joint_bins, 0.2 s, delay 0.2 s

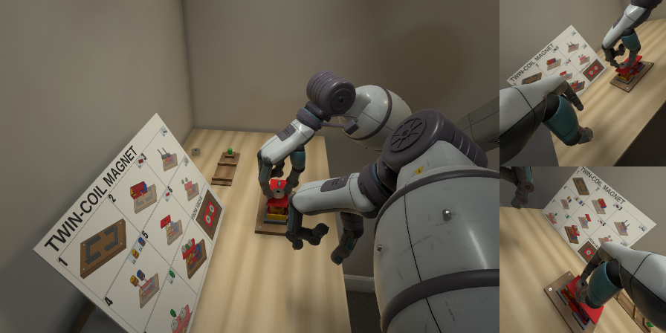R joints 36 33 -20 119 42 -83 3, 627 -162 95, 0 1 -100, 84 54 1, 11, tips 21 36 153, 23 81 154, 9 54 83. L joints 81 47 -81 137 35 -87 77, 520 59 153, 1 0 -100, -98 18 -1, 29, tips 22 -24 154, 22 -92 155, 9 -54 92. Torso joints 525. Base. Camera 523 478 570, 22 -81 -54, -96 -27 0

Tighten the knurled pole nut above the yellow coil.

130 106 120 127 64 89 185 0 128 128 128 128 128 128 128 128 128 128 128 128 128 128 128 128 63 128 128 128 128 128 128 128 128 128 128 128 128 128
